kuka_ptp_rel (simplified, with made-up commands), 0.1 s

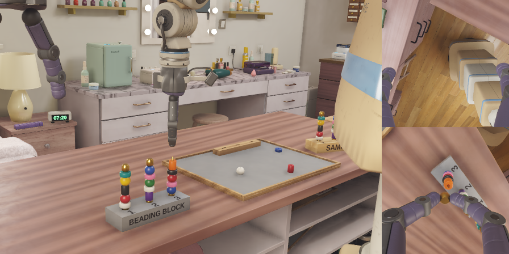R joints 107 5 -127 80 -58 23 54, 443 -147 154, 0 -1 -100, -37 93 -1, 11, tips 0 -14 145, 0 13 146. L joints 124 23 -122 78 -80 34 -131, 454 282 307, 0 0 -100, 0 -100 0, 126, tips 0 75 146, 0 -74 147. Torso joints 631. Base. Camera 95 687 410, 34 -91 -25, -93 -36 4

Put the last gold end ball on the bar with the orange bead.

R: PTP_REL {A1 -0.27, A2 0.00, A3 0.05, A4 0.26, A5 0.26, A6 -0.55, A7 0.05}
R: GRIP(0.0)
